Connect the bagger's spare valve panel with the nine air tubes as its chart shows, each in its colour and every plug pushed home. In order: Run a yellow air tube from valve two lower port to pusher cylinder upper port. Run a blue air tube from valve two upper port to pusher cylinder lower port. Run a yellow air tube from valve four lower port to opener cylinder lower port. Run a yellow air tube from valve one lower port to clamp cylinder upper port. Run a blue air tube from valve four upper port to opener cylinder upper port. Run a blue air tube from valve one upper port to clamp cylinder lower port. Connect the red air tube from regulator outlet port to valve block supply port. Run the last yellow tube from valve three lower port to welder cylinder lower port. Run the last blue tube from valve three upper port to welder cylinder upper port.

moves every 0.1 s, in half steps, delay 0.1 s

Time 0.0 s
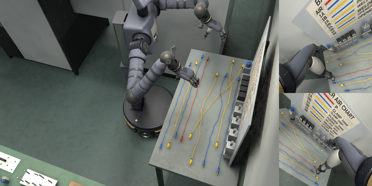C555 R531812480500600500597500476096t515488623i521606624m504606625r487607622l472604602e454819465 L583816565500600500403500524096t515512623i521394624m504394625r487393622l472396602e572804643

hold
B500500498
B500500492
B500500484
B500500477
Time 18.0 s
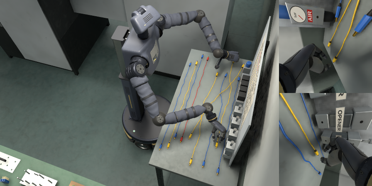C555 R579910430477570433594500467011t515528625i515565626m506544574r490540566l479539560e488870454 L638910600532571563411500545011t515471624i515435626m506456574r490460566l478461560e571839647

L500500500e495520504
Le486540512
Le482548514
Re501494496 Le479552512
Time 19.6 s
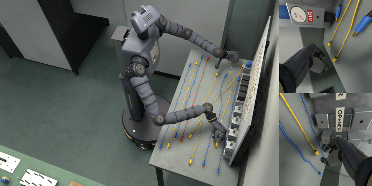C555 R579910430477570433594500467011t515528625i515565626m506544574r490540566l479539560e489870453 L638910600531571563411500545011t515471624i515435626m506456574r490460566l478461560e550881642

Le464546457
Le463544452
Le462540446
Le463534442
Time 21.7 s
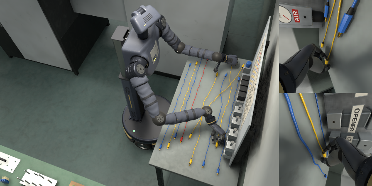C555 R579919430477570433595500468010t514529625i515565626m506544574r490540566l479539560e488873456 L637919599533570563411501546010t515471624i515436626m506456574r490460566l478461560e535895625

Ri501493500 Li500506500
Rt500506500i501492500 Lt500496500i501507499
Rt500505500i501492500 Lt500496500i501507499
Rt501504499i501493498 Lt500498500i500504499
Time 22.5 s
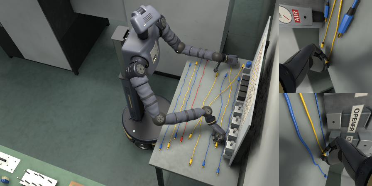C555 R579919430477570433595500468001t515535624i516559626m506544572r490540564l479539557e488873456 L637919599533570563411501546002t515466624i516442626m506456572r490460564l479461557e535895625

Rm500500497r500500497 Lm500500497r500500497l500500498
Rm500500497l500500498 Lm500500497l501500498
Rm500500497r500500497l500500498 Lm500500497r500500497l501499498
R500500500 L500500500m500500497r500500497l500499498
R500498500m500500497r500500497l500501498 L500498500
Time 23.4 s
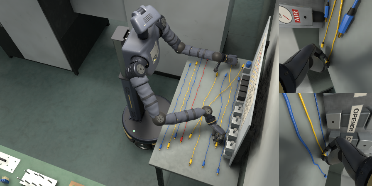C555 R579919430477570433595500468001t515535624i516559626m507544565r491541558l479541552e488873455 L637919599533570563411500546002t515466624i516442626m506456565r490459557l479459552e536895625

Ri501492498 Li501507498r499499500
Rm500500501r499501500l500500501 L500498500m500500501
hold
L499498502
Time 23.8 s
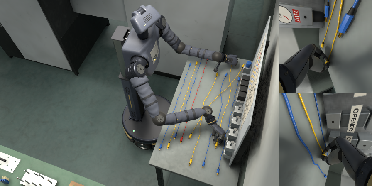C555 R579919430477570433595500468002t515535624i516559626m507545564r490542557l478541552e488873455 L637919599533570563411500546003t515466624i516442626m506455565r490458557l478459552e536895625

L499498502
hold
hold
R493476503500498500500 L498476499500502500500
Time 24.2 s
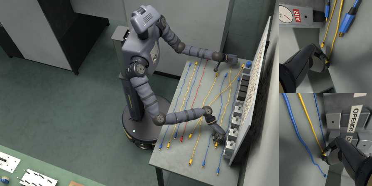C555 R579918430477570433595500468002t515535624i516559626m507545565r490542557l478541552e488873455 L637918599533570563411500546002t515466624i516442626m506456565r490458557l478459552e536895625

R487450508500494500500 L496452495500504500500
R486434517500484500500 L490438483500514500500
R486428527500474500500 L482436470500526500500
R487428532500468500500t501508498i501491497e462466463 L477442464500532500500
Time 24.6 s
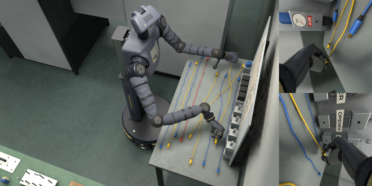C555 R576905434486570431598500479002t515535624i516559626m507545565r490542557l478541552e483869450 L635906595540570559417500555002t515466624i516442626m506456565r490458557l478459552e537894628

R489432536500466500500t502509497i502489496e464464464 L472454460500536500500r500500501l500500501
R489438539500464500500t502511497i502488496m500500499r500501499l500500499 L467466457500536500500t500491498i501509497m500500499r500499500
R490444542500462500500t502513496i502487496 L462474453500536500500t501490497i502511496r500499499l500500499
R489448543500464500500t501514495i502486495m500500498l500501499 L457482450500536500500t501488497i502512496m500499498
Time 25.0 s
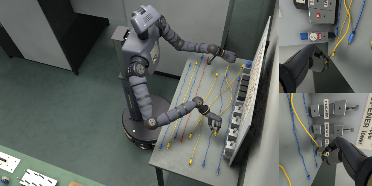C555 R575891442505570429600500507001t515535624i516558626m507545564r490543557l478541552e475861443 L629898585554570546435500576002t515466624i516442626m507456564r490457557l478459552e536894633

R487450545500464500500t502516495i503485494 L453488449500536500500t501487496i502513496
R488452548500464500500r500500499 L451494448500536500500t501488496i501511496
R488452548500464500500t502515495 L450496450500536500500t501487496i502513496
R491456547500464500500t501512496i501487495 L451498445499536502500t502486496i503514495
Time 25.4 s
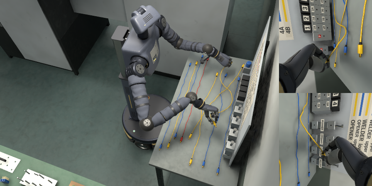C555 R572881453525570433594500534001t515535624i517558626m507545563r490543556l478542551e469855438 L618896573565569530458500591002t515466624i516442626m507455563r490457556l478459551e534894637

R494462547500462500500t502514496i502485495 L455498443499536502500
R499466546502462501500t502515495 L460500439500536500500
R504470542503464500500 L464500437500536500500t501486495
R511478543501464498500i502484494 L469500434500536500500t501488496i500512495
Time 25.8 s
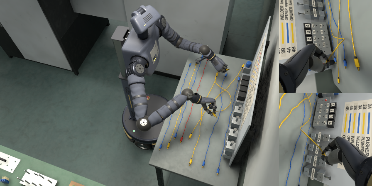C555 R573873464543570443580500559001t515536624i517559626m507545563r490543556l478542551e466850436 L609896558571570511485500599002t515465624i517442626m507455563r490457556l478459551e535893638

R518484540500464500500 L475500428500536500500t502487496i501514495
R525492537500464500500 L480502424499536502500t502486495
R532498535500464500500 L485506421499536502500
R538506532500464500500 L495510420500536500500
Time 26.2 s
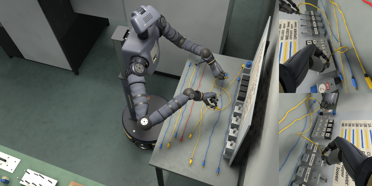C555 R578871473557570456561500579001t515536624i516559626m507545563r490543556l478542551e469848436 L605896541571570491512500599002t515465624i516442626m507455563r490457556l478459551e542890633

R545516527500464500500 L505516425500532500500
R551528514500470500500 L520528438497526500500
R552538503501476498500 L533540454497520500500
R546540494501484498500 L536540470500514500500e514490473
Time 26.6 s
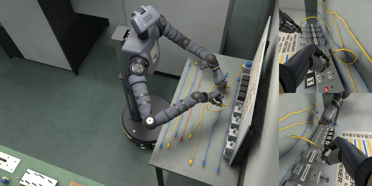C555 R589877477566570471541500591001t515536624i516559626m507545563r490543556l478542551e478850439 L609902526568570477532500595002t515465624i516442626m507455563r490457556l478459551e548886626

R537538490500492500500t502512496i502487495 L534536483500508500500
R527528490500496500500t502508498i501491497 L527528490
R519520491498496499500t501507498i500493498m500500501r500500501 L519520494500502500500t502488496i502512495r500499499
R510510497t501507498l501499501 L510510497t501493498i501508497
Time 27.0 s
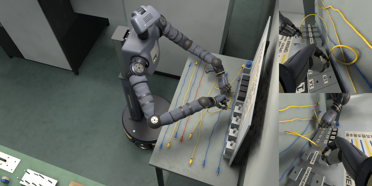C555 R596883475567569474537500593002t516535625i516559626m507545563r490543556l478542551e482853441 L615909523567570474536500593002t515465624i516442626m507455563r490457556l478459551e550885622

R503504500500500500500m500500502 Lt501494498i500506498r500500501
Rr500500501 Lm500501501l501500501
Lm500501502
Li501507498r500501501
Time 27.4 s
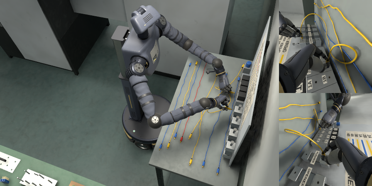C555 R597884475567569474537500593002t516535625i516559626m507545564r490543557l478541552e483853441 L615909523567570474536500593002t515466624i516441626m507456564r490457557l478459552e550885622

hold
hold
L500502500
hold
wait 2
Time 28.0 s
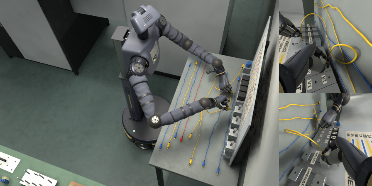C555 R597884475567569474537500593002t516535625i516559626m507545565r490543558l478541552e483853441 L615910523567570474536500593002t515466624i516441626m507456565r490458558l478459552e550885622

R501498498t501511497i502488496 L506500499498502499500t501490497i502511496
R505498496t501512496i502487495m500500499r500500499 L510500497t501489497i502512496m500500499r500499499
R508498496502498501500t501513496i502486496l500501499 L511500495500502497500i502512496m500499499l500500499
R507500497i502487496 L511500495498502496500m500499498r500499498
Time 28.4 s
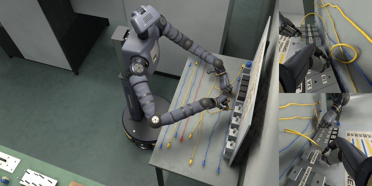C555 R598884474567570475536500593001t515535624i516558626m507545564r490543557l478541552e483853442 L617910522568569473537500593002t515466624i516442626m507456564r490457557l478459552e551884621

R507500497m500500499r500501499 L511500495
R507500497499500502500 L511500495t501488496
R508498496 L510500497
R508500496 L510500497
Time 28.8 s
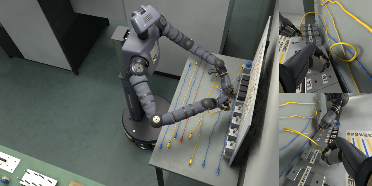C555 R599884474566570475536500593001t515535625i516558626m507545563r490543556l478542551e485853442 L619910522568568472538500593002t515465624i516442626m507455563r490457556l478459551e552883620

R508500496e507494500 L512500497
R511500495 L517500497t501486496i502514495
R513500495 L518502498t501484495i503517494
R516502492t501514495i502486495 L520502497t501481493i503519492
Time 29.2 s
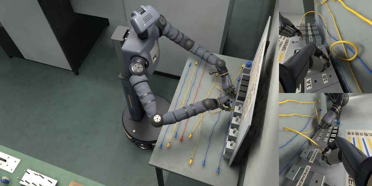C555 R601883473566570475536500593001t516535625i516558626m507545563r490543556l478542551e487852443 L621910521568568472538500592002t517465624i516442626m507455563r490457556l478459551e553882618

R517504490t501517494i503483494 L522502496t501479492i504522491
R517504490t501519493i503481492 L528504495t501477491i505524490
R521504488t501521492i504478491 Lt500476490i505525489
R522504486t501523490i504476489
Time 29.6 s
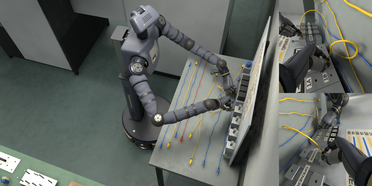C555 R602883472566571475535500594001t517536624i516558626m507545563r490543556l478542551e489853444 L622909520568568472538500592001t518465624i516442626m507455563r490457556l478459551e554881617

R521504488t501526489i505474488 Lt499476490
hold
Rt500525490
hold
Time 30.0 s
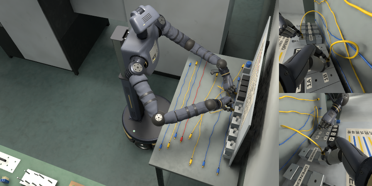C555 R603883472566571475535500594000t517536624i516558626m507545563r490543556l478542551e489853444 L622909520568568472538500592001t518464624i516442626m507455563r490457556l478459551e554881617

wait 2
R506502495t500519493i503480492 L510502500t498482493i503519492
R501500498t500507498i501493498 L502500501t499494498i501507498
R501500498t500499500i500501500 L500502500t500501500i500499500
R500500500t500498500i500502500 L500502500t501502500i500498500
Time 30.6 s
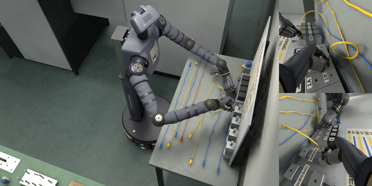C555 R603883472566571475536500593001t516535624i516559626m507545563r490543556l478542551e488852443 L622909521568568472538500593002t517465624i516442626m507455563r490457556l478459551e553882618

Rt500497500i500503500 L499500502t501503500i500497500
R499496502t500496500i499503500 L498496503t500504500i499496500
R484480508502502501500t500494500i499506499m500498503r500498504l501498502 L488488506t499505500i499494499m500502503r500502503l500500503
R465464512502506501500t499496500i499504499m500499507r500499504l500499503 L477478511500498500500t498503500i500496499m500501503r500503504l500501503
